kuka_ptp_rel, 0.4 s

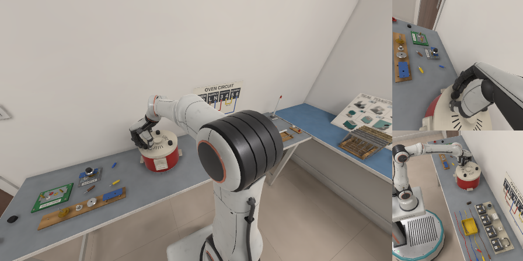R joints -10 5 105 16 49 -62, 607 182 177, -1 -1 -100, 74 67 -1, 33, tips 21 39 177, 34 93 178, 9 94 178, -14 57 93, -30 56 84. Torso joints 384. Camera 21 124 682, 73 -30 -61, -38 -92 0

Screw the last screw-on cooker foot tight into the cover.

PTP_REL {A1 3.79, A2 9.56, A3 -12.08, A4 0.34, A5 24.83, A6 -38.09}
